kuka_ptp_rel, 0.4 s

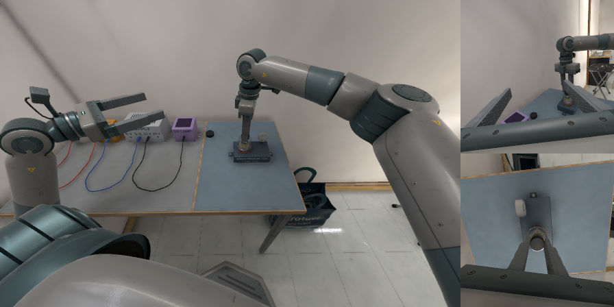R joints 95 -4 -86 72 -87 95 159, 605 146 120, 0 0 -100, -99 -13 0, 33. L joints -12 43 59 143 -86 63 -6, 438 410 288, 89 -46 -7, -46 -89 0, 128. Torso joints 643. Camera 129 31 526, 64 24 -73, 36 -93 0

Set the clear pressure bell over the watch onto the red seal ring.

R: PTP_REL {A1 -0.10, A2 0.03, A3 -0.05, A4 0.01, A5 -0.01, A6 -0.05, A7 0.24}
R: GRIP(45.4)
L: PTP_REL {A1 0.01, A2 0.02, A3 -0.05, A4 0.02, A5 -0.05, A6 -0.02, A7 0.04}
